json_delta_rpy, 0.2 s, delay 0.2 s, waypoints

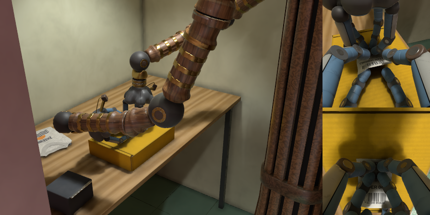R 574 141 90, -1 8 -100, -82 58 6, 13, tips 0 -16 178, 16 0 179, 0 17 179, -17 0 179. L 561 221 120, -8 -92 -39, -74 -20 64, 40, tips 0 30 179, 30 0 179, 0 -30 179, -29 0 179. Base. Camera -461 1039 829, 64 -64 -43, -71 -70 -1

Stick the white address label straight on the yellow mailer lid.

{"right": {"position": {"x": 0.5, "y": -0.2, "z": -0.4}, "rotation": {"roll": 0.5, "pitch": 0.4, "yaw": -0.4}, "grip": 0.08, "thumb": {"thumb_x": 0.0, "thumb_y": -1.3, "thumb_z": 0.5}, "index": {"index_x": 0.5, "index_y": -0.2, "index_z": 0.3}, "middle": {"middle_x": 0.0, "middle_y": 0.4, "middle_z": 0.2}, "ring": {"ring_x": -0.4, "ring_y": 0.0, "ring_z": 0.2}}, "left": {"position": {"x": 0.5, "y": -0.5, "z": 0.3}, "rotation": {"roll": -0.7, "pitch": -0.1, "yaw": 0.0}, "grip": 0.20, "thumb": {"thumb_x": 0.0, "thumb_y": 0.0, "thumb_z": 0.9}, "index": {"index_x": 0.2, "index_y": 0.7, "index_z": 0.4}, "middle": {"middle_x": 0.1, "middle_y": 0.8, "middle_z": -0.1}, "ring": {"ring_x": -0.4, "ring_y": 0.0, "ring_z": 0.2}}, "base": {"forward": -0.2, "left": 0.1, "turn_left": 0.0}}
